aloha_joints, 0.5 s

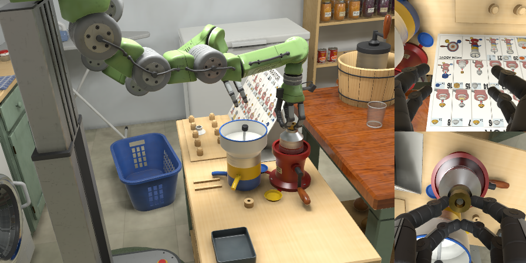R joints -16 47 25 21 139 120 -128, 641 -32 232, -7 -2 -100, 23 -97 0, 26, tips 19 -21 146, 18 21 146, -18 6 141, -18 -6 142. L joints 0 -21 58 84 135 127 45, 519 198 258, 34 0 -94, 1 100 0, 88, tips 18 52 146, 18 -52 147, -18 -52 147, -18 52 147. Torso joints 771. Base. Camera 222 -1206 856, 8 88 -46, 99 -13 -7
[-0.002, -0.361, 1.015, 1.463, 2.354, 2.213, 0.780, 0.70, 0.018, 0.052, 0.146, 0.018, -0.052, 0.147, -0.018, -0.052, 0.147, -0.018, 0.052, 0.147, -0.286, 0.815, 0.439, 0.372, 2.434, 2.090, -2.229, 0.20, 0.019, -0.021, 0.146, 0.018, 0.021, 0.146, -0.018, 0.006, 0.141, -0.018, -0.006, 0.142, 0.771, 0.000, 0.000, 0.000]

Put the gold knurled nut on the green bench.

[-0.002, -0.361, 1.015, 1.464, 2.354, 2.213, 0.780, 0.70, 0.018, 0.052, 0.146, 0.018, -0.052, 0.147, -0.018, -0.052, 0.147, -0.018, 0.052, 0.147, -0.287, 0.811, 0.485, 0.310, 2.427, 2.055, -2.595, 0.27, 0.019, -0.026, 0.146, 0.018, 0.026, 0.147, -0.018, 0.010, 0.142, -0.018, -0.010, 0.142, 0.771, 0.000, 0.000, 0.000]
